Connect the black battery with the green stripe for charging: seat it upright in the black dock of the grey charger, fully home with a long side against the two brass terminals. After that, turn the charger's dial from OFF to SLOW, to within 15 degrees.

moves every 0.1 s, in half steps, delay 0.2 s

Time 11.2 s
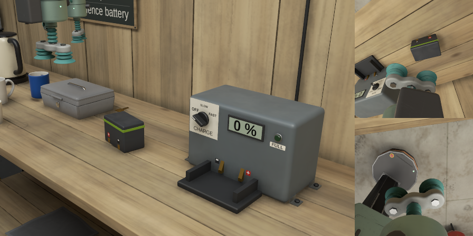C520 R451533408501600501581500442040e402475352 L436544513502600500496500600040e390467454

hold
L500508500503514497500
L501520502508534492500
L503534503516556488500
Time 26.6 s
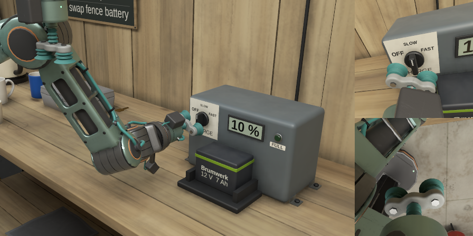C520 R451533408501600501581500442040e402475352 L505588478571507570562542434040e436522432

L468464501454514508500
L470464504454514510500
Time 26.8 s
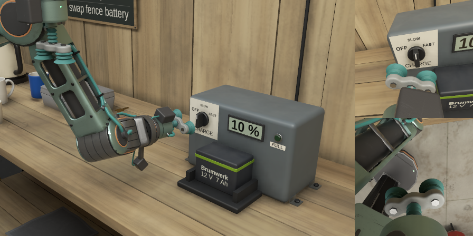C520 R451533408501600501581500442040e402475352 L501584477573519565558533426040e432510437

L470464504454514510500
L468464503454512510500
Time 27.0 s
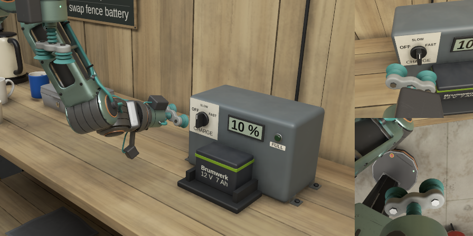C520 R451533408501600501581500442040e402475352 L498581478575528560554525420040e425497446

L468464503452512509500
L468464501452514509500
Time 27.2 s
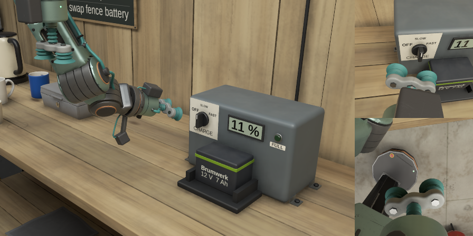C520 R451533408501600501581500442040e402475352 L495578478576540550550513414040e418487457

L470466502454512508500
L472468503459512507500
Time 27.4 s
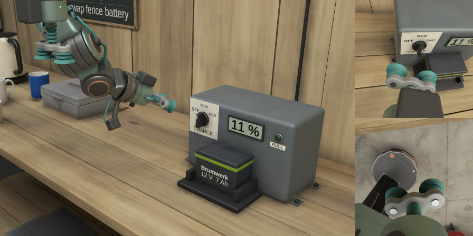C520 R451533408501600501581500442040e402475352 L491574478577551539546499411040e408481470

L479474502467510507500
L485482500476506506500
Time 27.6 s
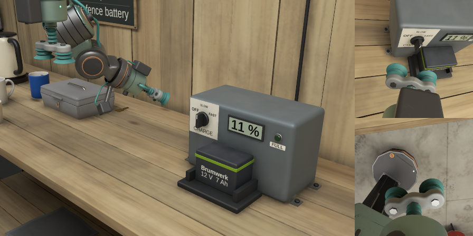C520 R451533408501600501581500442040e402475352 L488570478577558527543485411040e400478481

L492492500487504503500
L498498499
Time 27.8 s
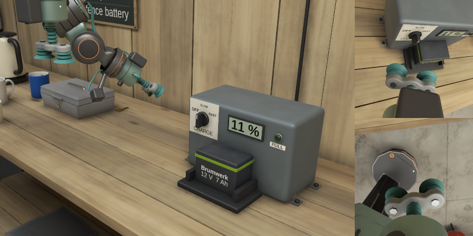C520 R451533409501600501581500442040e402475352 L486567479576563518540476412040e395478487

hold
hold
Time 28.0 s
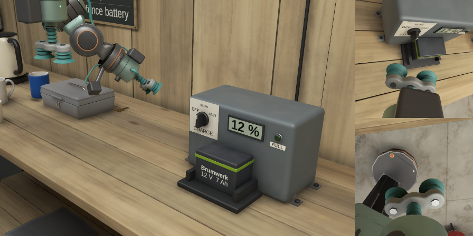C520 R451533408501600501581500442040e402475352 L485567479576564514539473412040e393478489

hold
hold
